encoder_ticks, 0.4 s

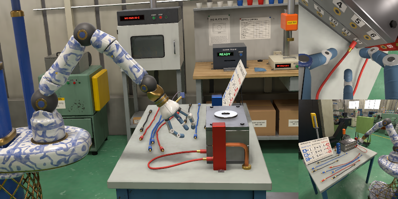R joints -2 31 -7 107 29 6 56, 657 -36 972, 60 -4 -80, 3 -100 7, 48, tips 0 -32 146, 28 16 146, -28 16 146. Torso joints 558. Base. Camera 603 -1600 1525, -6 96 -26, 100 4 -6
2027,2401,1973,3266,2376,2115,2689,48,0,-32,146,28,16,146,-28,16,146,558,0,0,2048

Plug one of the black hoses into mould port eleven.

1938,2397,1878,3212,2225,2251,2584,48,0,-33,147,28,16,146,-28,16,147,558,0,0,2048
